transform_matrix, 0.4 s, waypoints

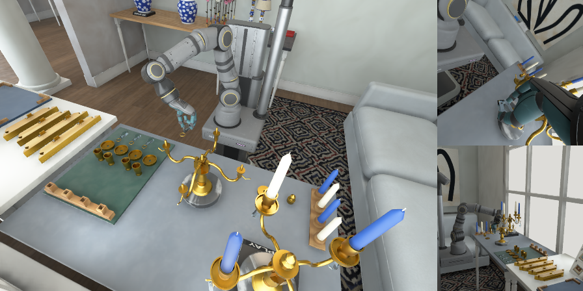R 383 -84 165, 6 0 -100, -9 100 0, 12, tips 12 22 105, 13 56 106, 5 37 56. Base. Camera 916 200 656, -69 -20 -70, -34 94 7
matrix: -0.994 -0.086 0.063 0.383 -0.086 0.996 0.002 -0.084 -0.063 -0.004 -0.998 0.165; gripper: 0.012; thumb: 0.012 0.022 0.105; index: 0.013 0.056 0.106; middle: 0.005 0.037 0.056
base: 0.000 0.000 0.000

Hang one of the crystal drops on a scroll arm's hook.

matrix: -0.993 -0.078 0.093 0.318 -0.077 0.997 0.007 0.010 -0.093 0.000 -0.996 0.185; gripper: 0.000; thumb: 0.013 0.030 0.103; index: 0.014 0.048 0.104; middle: 0.005 0.038 0.054
base: 0.001 0.001 0.000
